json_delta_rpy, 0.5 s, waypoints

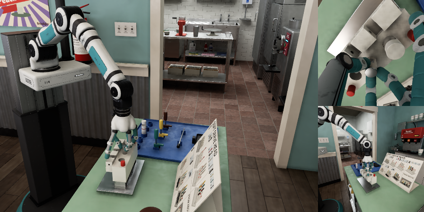R 706 5 153, 1 -1 -100, 92 39 1, 14, tips 0 -15 146, 90 -29 145, 9 13 146, -9 12 146, -90 -29 145. Camera 1489 -605 756, -64 66 -39, 72 70 1

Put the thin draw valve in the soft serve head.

{"arm": {"position": {"x": -0.2, "y": 0.0, "z": 0.2}, "rotation": {"roll": 0.6, "pitch": 0.5, "yaw": 0.5}, "grip": 0.19, "thumb": {"thumb_x": 0.0, "thumb_y": -9.3, "thumb_z": 0.5}, "index": {"index_x": 8.0, "index_y": -2.0, "index_z": -4.0}, "middle": {"middle_x": 5.3, "middle_y": 7.6, "middle_z": 0.4}, "ring": {"ring_x": -6.1, "ring_y": 7.9, "ring_z": 0.6}, "little": {"little_x": -8.0, "little_y": -2.0, "little_z": -4.0}}}
